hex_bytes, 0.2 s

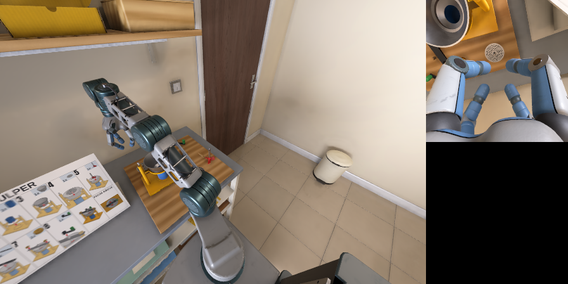R -426 464 528, 1 100 -1, -93 1 36, 41, tips 0 -27 157, 33 0 158, 0 33 158, -33 0 158. Base. Camera 701, 0 66 75, 100 0 0

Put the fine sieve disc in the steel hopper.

759845A9E7F87FD892D4D8008008007CE8008008007CE800832800801800800800
